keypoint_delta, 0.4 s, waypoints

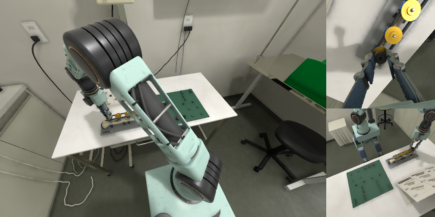R -337 522 396, 1 100 0, 89 -1 -46, 27. Base. Camera 1421, 0 76 64, 100 0 0

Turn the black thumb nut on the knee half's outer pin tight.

R501500499531500523468501483 B500500500
